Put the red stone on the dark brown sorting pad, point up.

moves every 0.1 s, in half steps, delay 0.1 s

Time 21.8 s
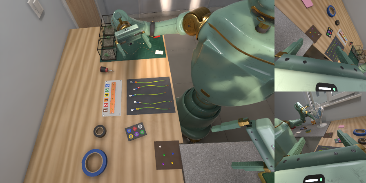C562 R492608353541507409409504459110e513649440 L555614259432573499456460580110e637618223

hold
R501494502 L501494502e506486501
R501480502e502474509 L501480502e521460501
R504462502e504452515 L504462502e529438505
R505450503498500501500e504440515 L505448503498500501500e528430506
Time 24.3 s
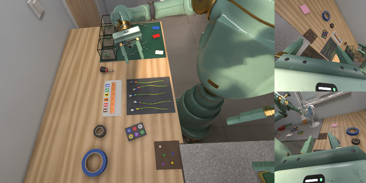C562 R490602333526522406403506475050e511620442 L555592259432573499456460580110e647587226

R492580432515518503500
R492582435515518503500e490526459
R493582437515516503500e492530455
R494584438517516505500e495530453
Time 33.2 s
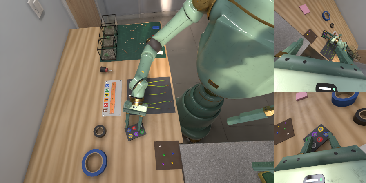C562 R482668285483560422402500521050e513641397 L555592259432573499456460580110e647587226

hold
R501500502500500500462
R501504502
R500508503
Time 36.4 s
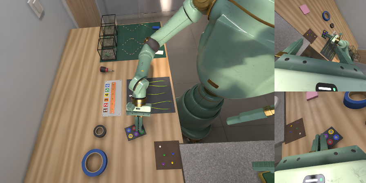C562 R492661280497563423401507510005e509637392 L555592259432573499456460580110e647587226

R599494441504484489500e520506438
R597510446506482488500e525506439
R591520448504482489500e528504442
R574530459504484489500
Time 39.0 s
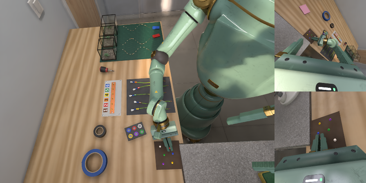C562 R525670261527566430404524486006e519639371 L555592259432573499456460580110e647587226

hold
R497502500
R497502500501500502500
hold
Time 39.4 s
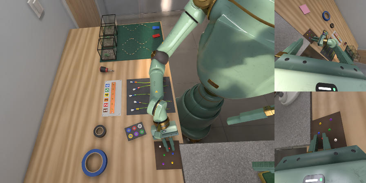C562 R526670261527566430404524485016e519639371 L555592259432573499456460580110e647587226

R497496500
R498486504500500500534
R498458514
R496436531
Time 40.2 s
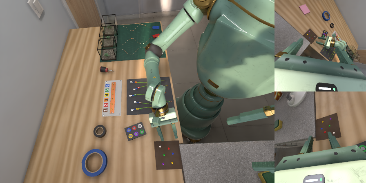C562 R523656272527566430404524486050e511636380 L555592259432573499456460580110e647587226

hold
R502500499
hold
hold
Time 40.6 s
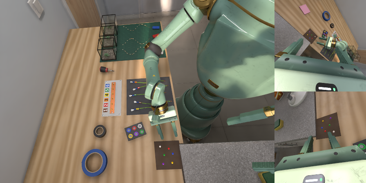C562 R524656273527566430404524485050e510636382 L555592259432573499456460580110e647587226

hold
hold
hold
hold
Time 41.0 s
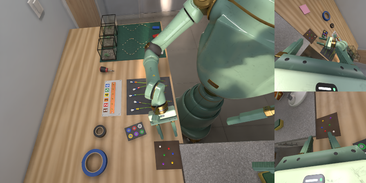C562 R524656273527566430404524485050e510636382 L555592259432573499456460580110e647587226

hold
hold
hold
hold
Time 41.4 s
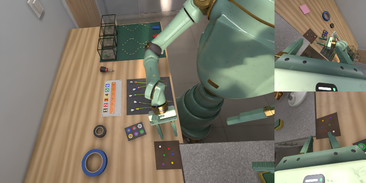C562 R523656273527566430404524485050e510636382 L555592259432573499456460580110e647587226

done
